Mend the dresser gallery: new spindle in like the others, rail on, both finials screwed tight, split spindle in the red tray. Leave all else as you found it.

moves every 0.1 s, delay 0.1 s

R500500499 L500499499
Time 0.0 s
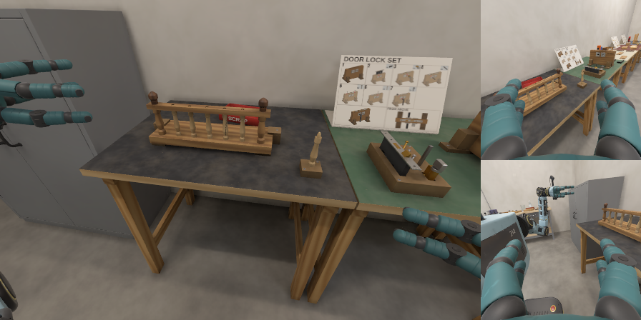C535 R548549274406509533534511593112t519434631i519566631m481566631r481434631e595612220 L435521331579510561560510421112t519566631i519434631m481434631r481566631e394590282 E518536

E491510
E469533
E444559
E430574
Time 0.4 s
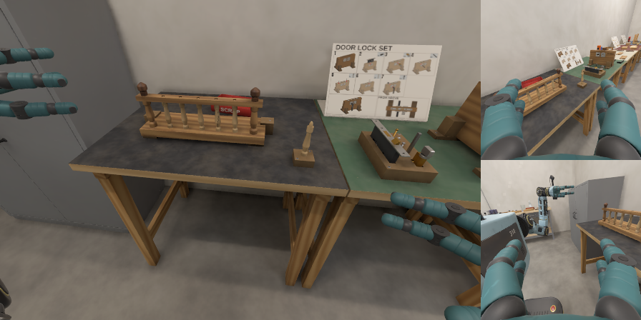C544 R541547282402509520521511597112t519434631i519566631m481566631r481434631e596609235 L421518323570510571570510430112t519566631i519434631m481434631r481566631e388587268 E510544

E438566
E460543
hold
hold
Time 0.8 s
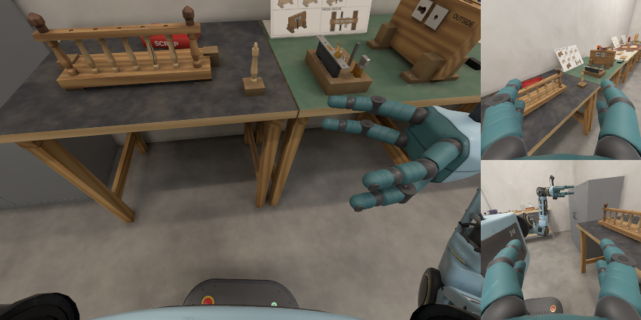C554 R531543291400509503504511599112t519434631i519566631m481566631r481434631e594606254 L406515311556510582581510443112t519566631i519434631m481434631r481566631e383583251 E500555

hold
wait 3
R501499499
R501497499 L501497499
R501493499e500494500 L501493499e500494500
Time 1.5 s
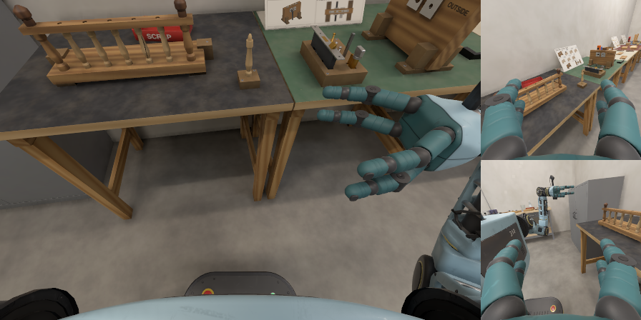C555 R531543292400509502503511599112t519434631i519566631m481566631r481434631e594606255 L406514311556510582582510443112t519566631i519434631m481434631r481566631e383583251 E500555

R501489499e500489499 L501488499e501489500
R501484499e499483498 L501483499e501484500
R500479499e499479499 L501479498e501480500
R500474499e500475500 L501475499e500475500
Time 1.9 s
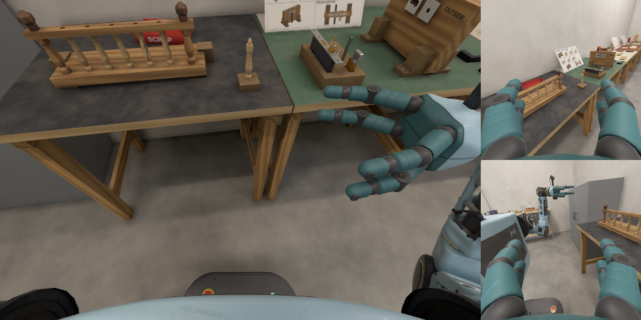C555 R531543292400509502503511599112t519434631i519566631m481566631r481434631e594606255 L406514311556510582582510443112t519566631i519434631m481434631r481566631e383584251 E500555

R500470499e501471502 L501470499e499471500
R501466499e502468504 L501466499e497467500
R501465499e502467505 L500464499e497465500
R501466499e502468504 L500465499e498466500
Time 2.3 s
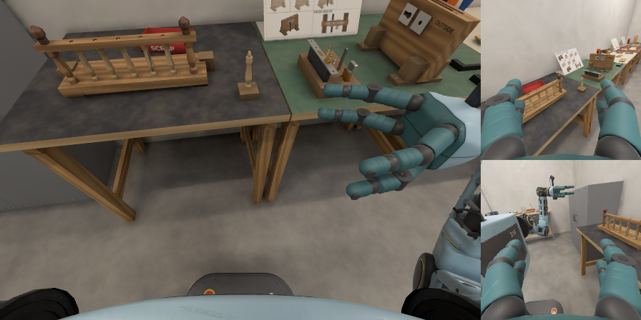C555 R531542292400509502503511599112t519434631i519566631m481566631r481434631e594606256 L406513311556510582582510443112t519566631i519434631m481434631r481566631e382583251 E500555

R501468499e501470502 L501468499e499469500
R501470499e500471501 L501470498e500471500
R501472499e499472499 L501472498e501473500
R500472499e499472499 L501471498e501472500
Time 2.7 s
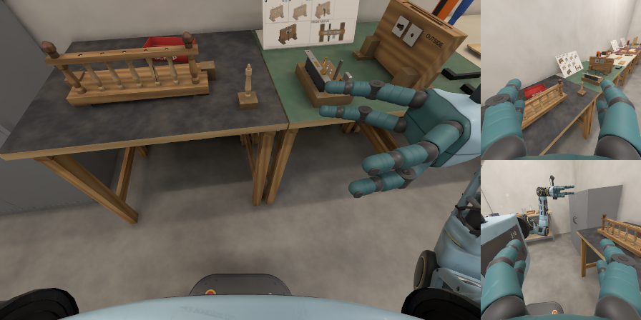C555 R531541292400509502503511599112t519434631i519566631m481566631r481434631e594604257 L406513311556510582582510443112t519566631i519434631m481434631r481566631e382582251 E500555

R500471499e500471499 L501470499e500471500
R500471499e500471499 L501470499e500471500
R501470499e500470500 L501470499e500470500
R501471499e499471499 L501471499e501471500
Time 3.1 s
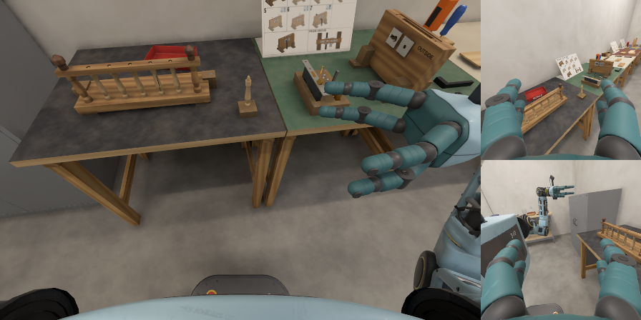C555 R531541292400509502503511599112t519434631i519566631m481566631r481434631e594606257 L406513311556510582582510443112t519566631i519434631m481434631r481566631e382583251 E500555

R501469499e500470500 L500469499e500470500
R501469499e500470501 L500468499e500469500
R501469499e500470501 L500469499e500470500
R501471499e500471499 L501470499e500471500
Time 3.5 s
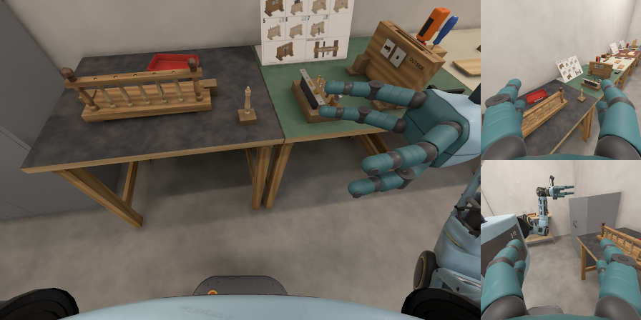C555 R531541292400509502503511599112t519434631i519566631m481566631r481434631e594605257 L406513311556510582582510443112t519566631i519434631m481434631r481566631e382582251 E500555

R501472499e500472499 L501471499e501472500
R500470498e500471500 L501470498e500471500
R500470498e500471500 L501471498e500471500
R500469498e500470501 L501469498e500470500
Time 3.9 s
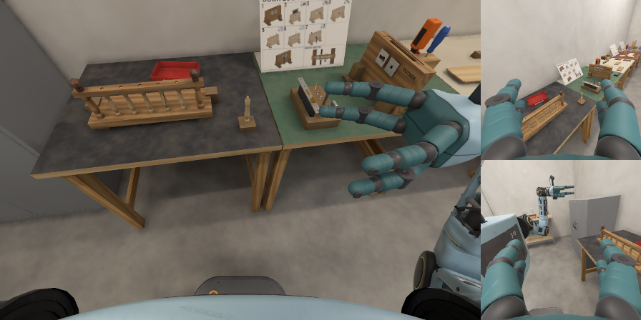C555 R531541292400509502503511599112t519434631i519566631m481566631r481434631e594605257 L406513311556510582582510443112t519566631i519434631m481434631r481566631e382582251 E500555

R501471499e500471499 L501471499e501471500
R501471499e500471499 L501470499e500471500
R501471499e500471500 L501470499e500471500
R501471499e500472500 L501471499e500472500
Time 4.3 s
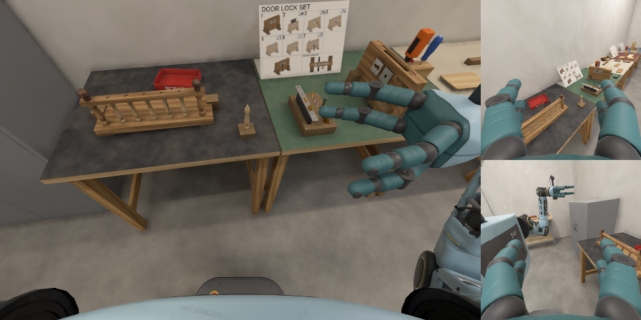C555 R531541292400509502503511599112t519434631i519566631m481566631r481434631e594606257 L406513311556510582582510443112t519566631i519434631m481434631r481566631e382583251 E500555

R501471499e500472500 L501471499e500472500
R501472499e499472499 L501472499e501472500
R501471499e499471499 L501470498e500471500
R501471499e499471499 L501470498e500471500
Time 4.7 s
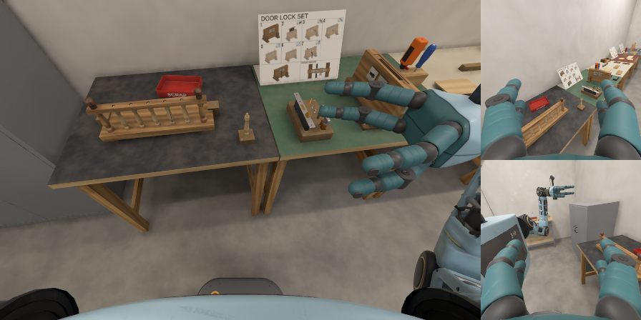C555 R531542292400509502503511599112t519434631i519566631m481566631r481434631e594606256 L406513311556510582582510443112t519566631i519434631m481434631r481566631e382583250 E500555

R501470499e500470500 L500469498e500470500
R501470499e500470500 L501469499e500470500
R501470498e500470500 L501469499e500470500
R500470498e500471500 L501470499e500471500
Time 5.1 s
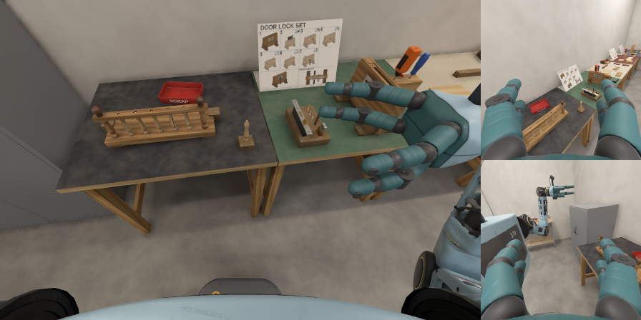C555 R531542292400509502503511599112t519434631i519566631m481566631r481434631e594605256 L406513311556510582582510443112t519566631i519434631m481434631r481566631e382582251 E500555

R500472498e499472499 L501472498e501473500
R501475499e498474496 L501475498e503476500
R501479499e497477494 L501479498e504480500
R501484499e498483495 L501484499e503485500
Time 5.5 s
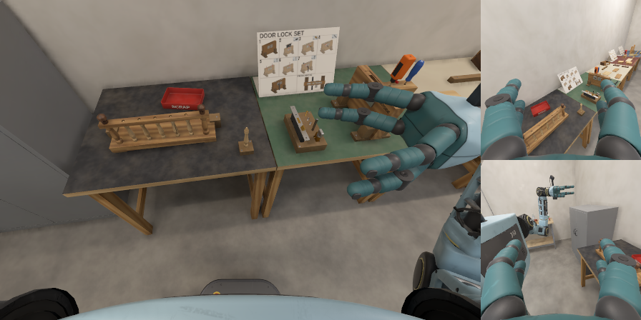C555 R531543292400509502503511599112t519434631i519566631m481566631r481434631e594606256 L406514310556510582582510443112t519566631i519434631m481434631r481566631e383584251 E500555

R501490499e499489498 L500489499
L500494499
R501497499
hold
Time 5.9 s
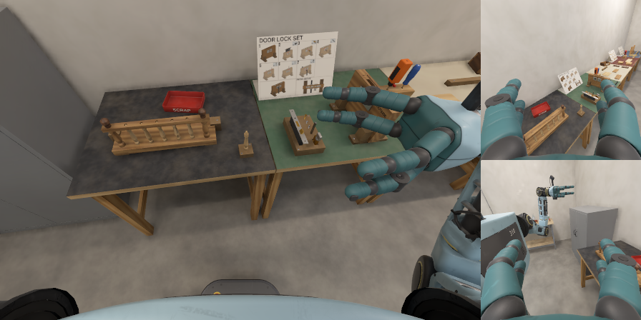C555 R531543292400509502503511599112t519434631i519566631m481566631r481434631e593606255 L406515311556510582582510443112t519566631i519434631m481434631r481566631e383583251 E500555

hold
hold
hold
B503503501
B509510504
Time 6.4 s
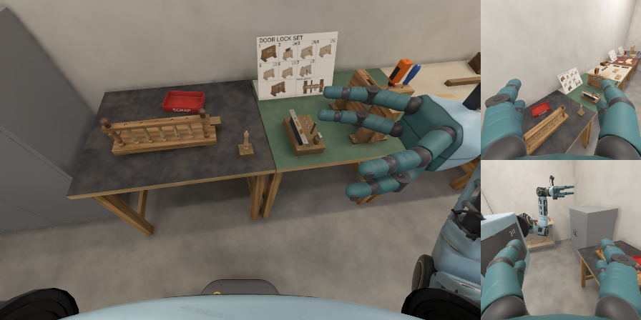C555 R531543292400508502503511599112t519434631i519566631m481566631r481434631e593606255 L406514311556510582582510443112t519566631i519434631m481434631r481566631e383583251 E500555

B516520507
B524529510
B530536512
B535542515
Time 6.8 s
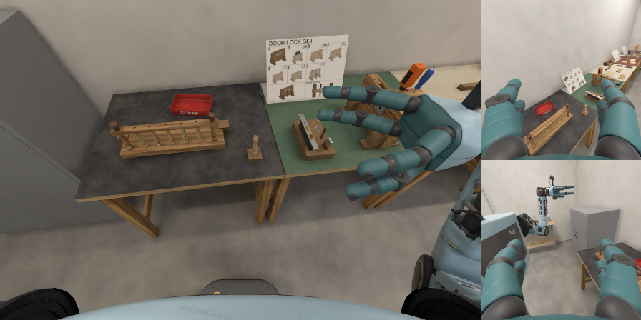C555 R531543292400509502503511599112t519434631i519566631m481566631r481434631e593606256 L405514311556510583582510444112t519566631i519434631m481434631r481566631e382583251 E500555

B539547516
B542550517
B543552518
B543552519
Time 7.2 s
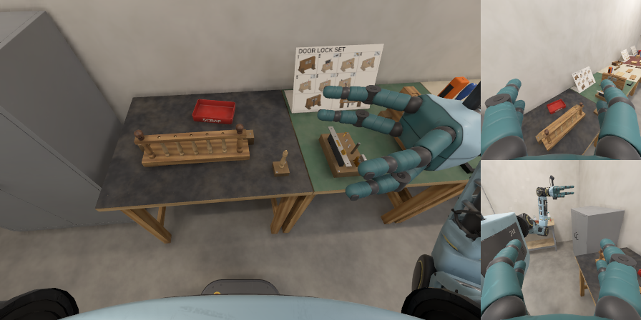C555 R531543292400509502503511599112t519434631i519566631m481566631r481434631e593606255 L406514311556510582582510443112t519566631i519434631m481434631r481566631e383583250 E500555

B542550518
B539547516
B535542514
B530535513
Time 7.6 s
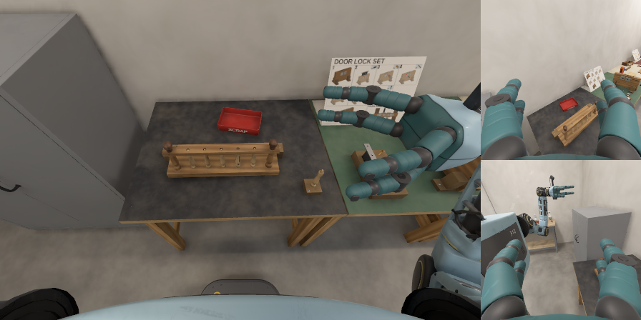C555 R531543291400509502503511599112t519434631i519566631m481566631r481434631e597606252 L406515310556510582582510443112t519566631i519434631m481434631r481566631e386583249 E500555

B524528510
B516520507
B509511504
hold
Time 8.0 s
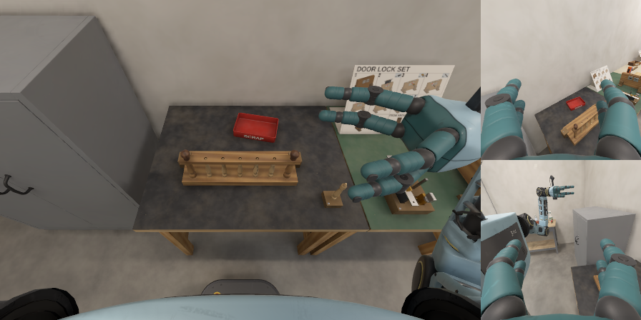C555 R532543291400509502503511599112t519434631i519566631m481566631r481434631e595606254 L406515310556510582582510443112t519566631i519434631m481434631r481566631e384583249 E500555

hold
hold
hold
hold
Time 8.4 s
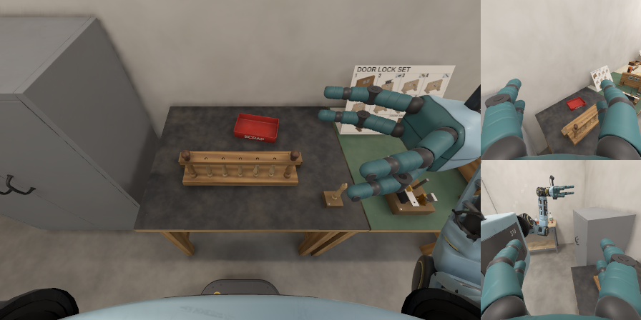C555 R531543292400509502503511599112t519434631i519566631m481566631r481434631e593606256 L406514310556510582582510443112t519566631i519434631m481434631r481566631e382583251 E500555

hold
hold
hold
hold
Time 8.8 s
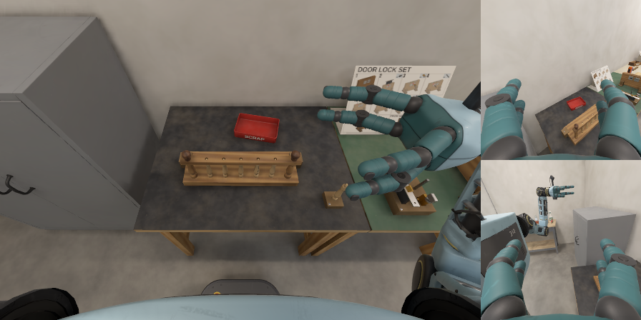C555 R531543292400509502503511599112t519434631i519566631m481566631r481434631e594606255 L406515310556510582582510443112t519566631i519434631m481434631r481566631e383583251 E500555

hold
hold
hold
R499501501490499502500t500512500i500488500m500488500r500512500 L507503505499504497500t500488500i500512500m500512500r500488500
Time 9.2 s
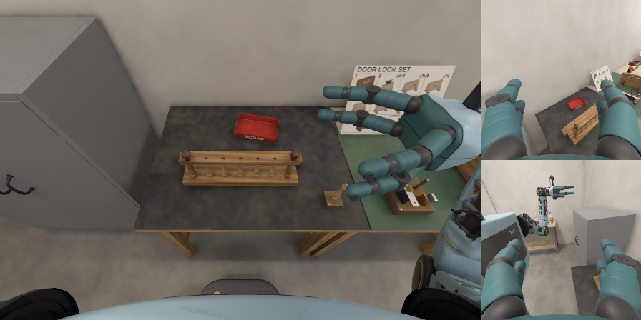C555 R531543292400509502503511599112t519434631i519566631m481566631r481434631e594606255 L406515311556510582582510443112t519566631i519434631m481434631r481566631e383583250 E500555

R498503504478497505500 L515508511498509493500
R496506510461495509500t500511500i500489500m500489500r500511500 L524515521495514487500t500489500i500511500m500511500r500489500
R495509515448494512500t500510499i500490499m500490499r500510499 L530520529493518481500t500489499i500510499m500510499r500490499
R494512520438494514500t500511500i500490500m500490500r500510500 L531524533492519476500t500489500i500511500m500511500r500489500
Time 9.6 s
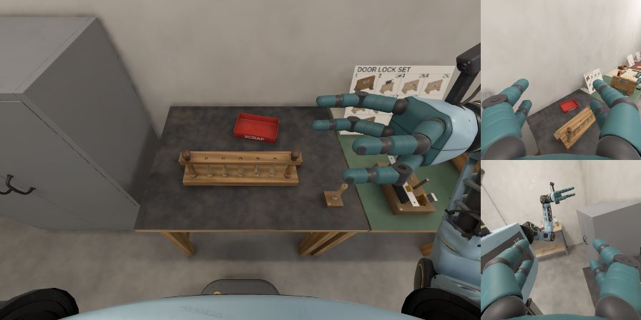C555 R530545295400498495495550587085t519450631i519551631m481551631r481449631e594606253 L413519317568506573573496432085t519550631i519449631m481449631r481551631e385586252 E500555

R494515524433494514500t500511500i500489500m500489500r500511500 L530526533491518472500t500489500i500511500m500511500r500489500
R495518526431494514500t500512500i500489500m500489500r500511500 L527526531490515470500t500488500i500512500m500512500r500488500
R495520528431495514500t500512500i500489500m500489500r500511500 L524526530490512468500t500488500i500511500m500511500r500489500
R496523529431495514500t500511500i500489500m500489500r500511500 L520525529489508467500t500489500i500511500m500512500r500489500
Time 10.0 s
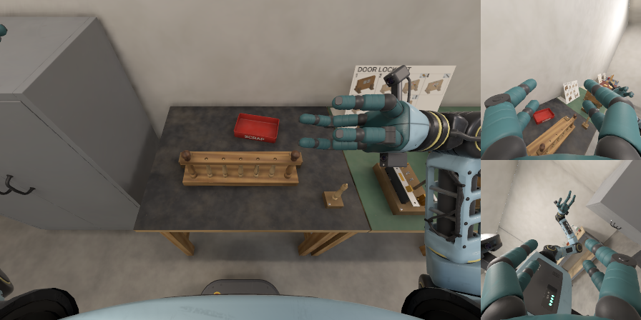C555 R528550303402479497479593530058t519465631i519539631m481539631r481461631e594607246 L421527327579489561555467423058t519535631i519462631m481462631r481538631e393595254 E500555

R497524530432496514500t500505500i500490500m500490500r500510500 L517525528488505467500t500495500i500505500m500505500r500495500
R498525531433496515500t500503500i500495500m500495500r500505500 L514524528488502467500t500497500i500505500m500505500r500495500
R498525532434497516500t500503499i500496499m500496499r500504499 L512523528487500468500t500497499i500504499m500504499r500496499
R499525532436498516500t500510498i500487497m500487497r500513497 L510522527487498469500t500489498i500516497m500516497r500484497
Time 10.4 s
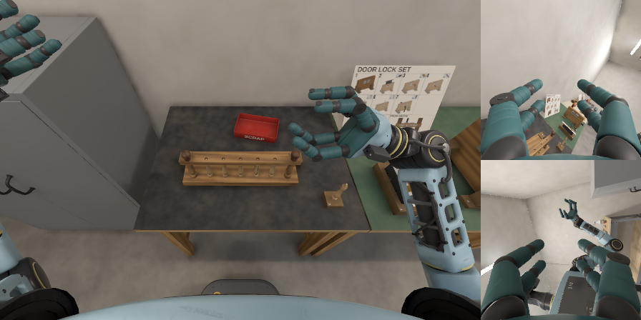C555 R527557314407466513464585461045t519470631i519531631m481531631r481469631e595607240 L426534337573470561536441428046t519530631i519468631m481468631r481532631e404604253 E500555

R499524532437499517500t500501500i500499500m500499500r500501500 L508522526486497470500t500496499i500506499m500506499r500494499
R500523531439499518500 L507521525485495471500t500503501i500499501m500499501r500501501
R501521531440500519500t500495501i500505501m500505501r500495501 L507521525485494472500t500506501m500494501
R501519531441500521500 L508520524484493474500
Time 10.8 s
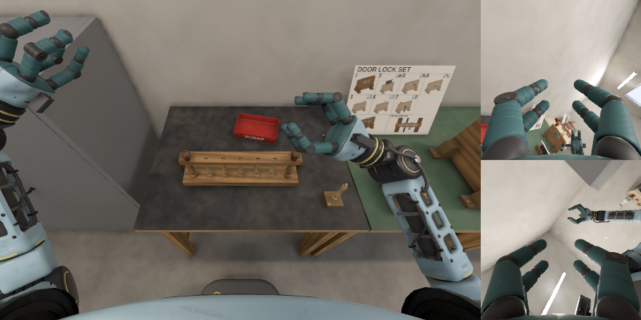C555 R527563323413464532454543422043t519471631i519530631m481530631r481470631e599605236 L427540344561461569520423439042t519529631i519471631m481472631r481529631e413610250 E500555

R501518530442501521500 L509519523483492475500i500498500r500502500
R502516529444502523500 L511519522482492477500
R502515528445503523500 L512519520482492479500
R502514526447504524500 L513519518481493481500e503502493
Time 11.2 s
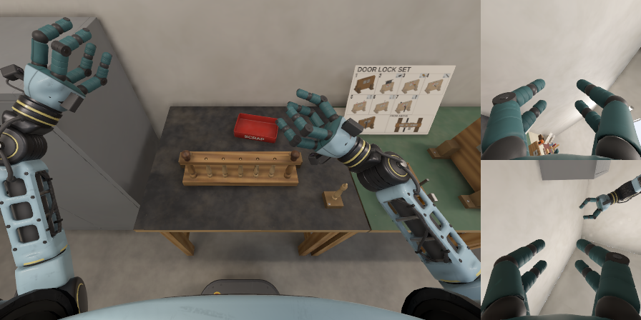C555 R527569334421470553451479415045t519470631i519530631m481531631r481469631e606599237 L430546352545461581502410456045t519530631i519469631m481469631r481531631e416612247 E500555

R502513524448505524500 L515519515481493483500e512505500
R502513523449506525500 L517519514480494485500e525508507
R503513521450507525500 L518519512479494488500
R503513518451508525500 L518520511478494490500
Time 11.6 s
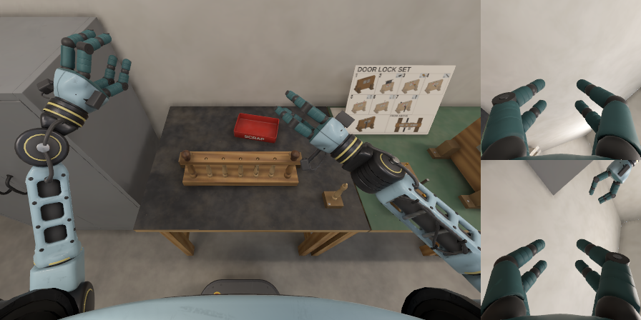C555 R528574343432486572463422450045t519470631i519531631m481531631r481469631e614589244 L436553358533475591488403478045t519530631i519469631m481469631r481531631e421614247 E500555

R503514516452509525500 L518522509477494491500
R503515513453511524500 L518524507476495493500
R503516511454512524500 L517525506475495495500
R503517509455513523500 L516527504475496497500
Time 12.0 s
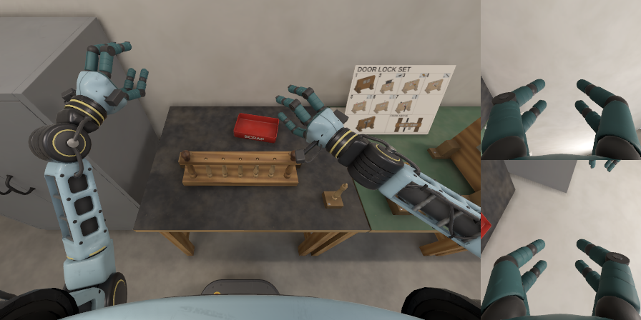C555 R529579348442508581486401499045t519469631i519531631m481531631r481469631e618581252 L441561361527497596481402502045t519531631i519469631m481469631r481531631e433616252 E500555

R503518508456514523500 L515528503475496499500
R504519507457516522500 L514531502474497500500
R505520506458517521500 L512532501474497502500
R507521505459519520500 L510533500474498503500
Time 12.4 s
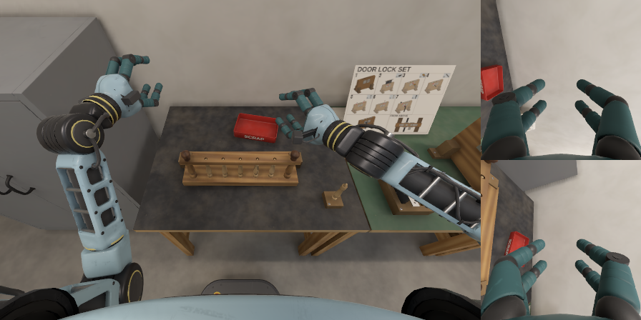C555 R531586351451532581513411543045t519469631i519531631m481531631r481469631e616581257 L446572362523523595481406527045t519531631i519469631m481469631r481531631e438615257 E500555

R508522505460521520500 L509534499473498504500e495493520
R509523505461524519500 L508535499473499504500e482491521
R510523506462526518500 L507536499472499505500e474489522
R511523506462528516500 L506537498472499506500e467487524
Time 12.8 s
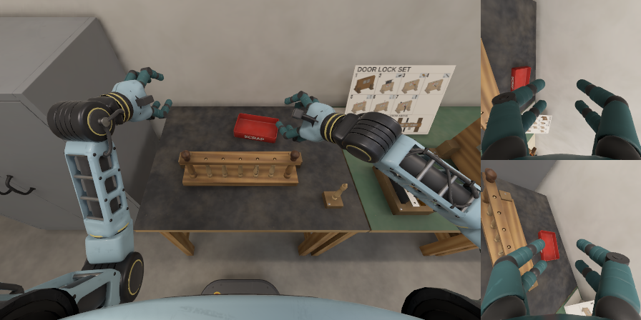C555 R534594353461556574544441568045t519469631i519531631m481531631r481469631e611585263 L449584362520550584485417553045t519531631i519469631m481469631r481531631e435613262 E500555

R512524506463529515500 L505537498472500506500e464483525
R513524505464531513500 L505537497471500506500e464480527
R514523505464533512500 L505536496471501506500e466476528
R514523504465535510500 L505535494470501507500e470474530
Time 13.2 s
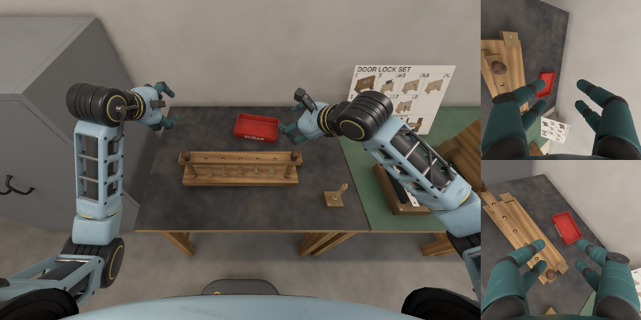C555 R539602354473577558573477564045t519469631i519531631m481531631r481469631e604588270 L451596361516574565490435576045t519531631i519469631m481469631r481531631e424607270 E500555

R513522503466537508500 L505534493470502507500e475472530
R513521502466538506500 L506532492469502507500e480470531
R512519500467539504500 L506529491469503507500e485468532
R512517498468540501500 L507526490469503507500e490467532
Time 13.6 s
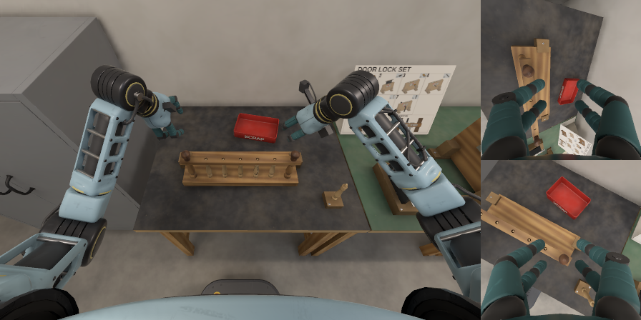C555 R543608355484591538593501538045t519469631i519531631m481531631r481469631e595590279 L453606358511590541495459591045t519531631i519469631m481469631r481531631e417599279 E500555

R510515496469540499500e472490529 L507522488470504508500e496467532
R510511494470540496500e479480530 L506517487470504509500e500466531
R509509493472540494500e486473529 L505513486472506509500e503467529
R507512494480541495500e493479520 L503516489480515507500e495469521
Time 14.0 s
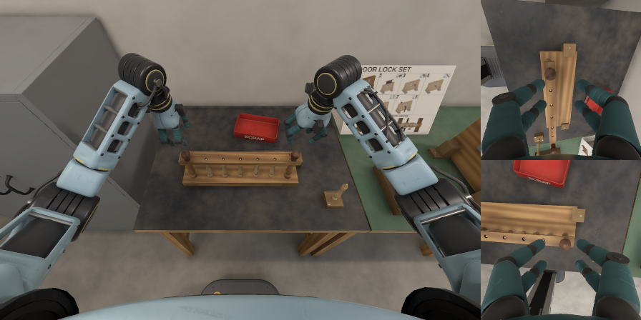C555 R547613353497600507599503489045t519469631i519531631m481531631r481469631e588585287 L455613354502600507503493600045t519531631i519469631m481469631r481531631e417588288 E500555

R504519496488540497500e495492509 L502521493489524505500e486473512
R502522497495537499500 L500523496495530502500e481477505
R501522498499532500500 L499522497498530500500e485484502
R500518498500525500500 L499518498500524499500e490491500
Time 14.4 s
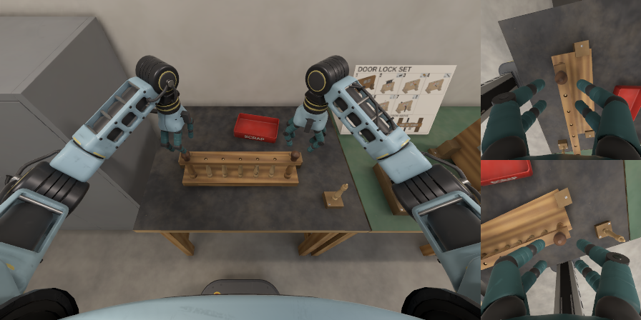C555 R548620352500600500588500452045t519469631i519531631m481531631r481469631e587584289 L455620352499600500532501595045t519531631i519469631m481469631r481531631e412581291 E500555

R500514498500518500500 L499514499500518499500
R500509499500511500500 L500509499501511499500
R500505499501506500500
R500502499 L500502499500503500500
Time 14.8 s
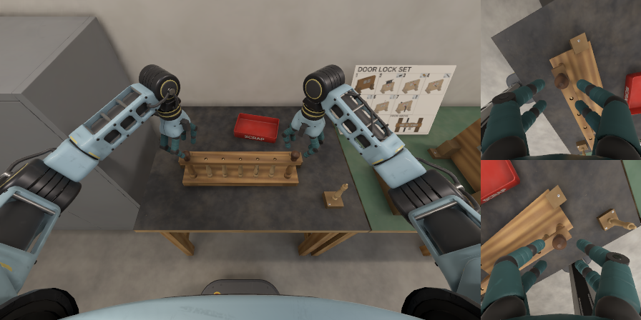C555 R548623352500600500581500441045t519469631i519531631m481531631r481469631e586586288 L455623352500600500544500590045t519531631i519469631m481469631r481531631e410580291 E500555

hold
L500500499500501500500
hold
hold
hold
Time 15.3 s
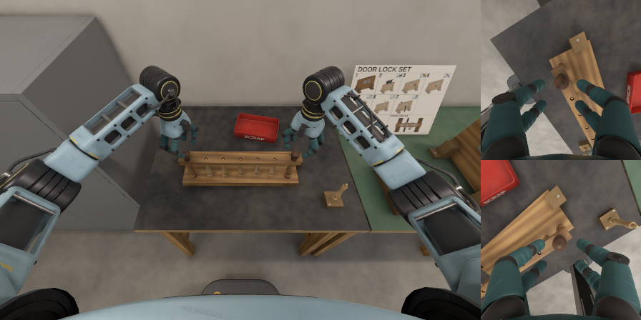C555 R548623352500600500581500441045t519469631i519531631m481531631r481469631e586586288 L455623353500600500545500589045t519531631i519469631m481469631r481531631e411580291 E500555

hold
L500499498
R500499498 L500498497
R500499497
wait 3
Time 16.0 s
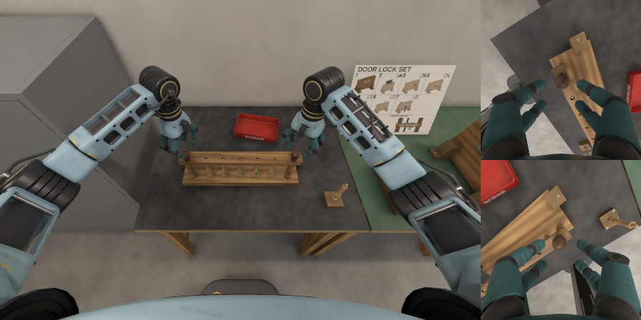C555 R548623352500600500581500441045t519469631i519531631m481531631r481469631e587586288 L455623352500600500545500589045t519531631i519469631m481469631r481531631e410580291 E500555

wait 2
L503500499501502498500
L509500499502504495500e499499500
L517500499503508491500e497497500
R500499499 L525499498504512486500e494494500
